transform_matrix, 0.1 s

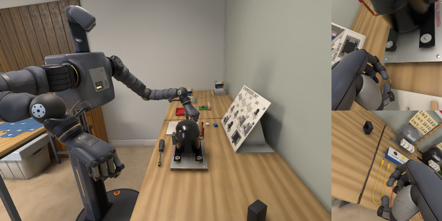R 430 -480 233, 0 0 -100, 100 0 0, 10, tips 17 29 106, 17 65 108, 6 43 75, -10 40 66, -22 39 60. L 544 233 67, 0 0 -100, -68 73 0, 0, tips 17 -35 107, 19 -55 107, 6 -44 64, -10 -42 58, -21 -41 52. Base. Camera 712 -806 538, -28 90 -32, 96 27 -8
right matrix: 0.004 1.000 -0.004 0.430 1.000 -0.004 0.001 -0.480 0.001 -0.004 -1.000 0.233; gripper: 0.010; thumb: 0.017 0.029 0.106; index: 0.017 0.065 0.108; middle: 0.006 0.043 0.075; ring: -0.010 0.040 0.066; little: -0.022 0.039 0.060
left matrix: -0.733 -0.680 -0.003 0.544 -0.680 0.733 0.002 0.233 0.000 0.004 -1.000 0.067; gripper: 0.000; thumb: 0.017 -0.035 0.107; index: 0.019 -0.055 0.107; middle: 0.006 -0.044 0.064; ring: -0.010 -0.042 0.058; little: -0.021 -0.041 0.052
base: 0.000 0.000 0.000

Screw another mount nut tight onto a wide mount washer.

right ring: -0.010 0.040 0.067; little: -0.021 0.039 0.061
left matrix: -0.635 -0.772 -0.003 0.567 -0.772 0.635 0.001 0.193 0.001 0.003 -1.000 0.070; thumb: 0.018 -0.039 0.105; index: 0.019 -0.052 0.105; ring: -0.010 -0.042 0.057
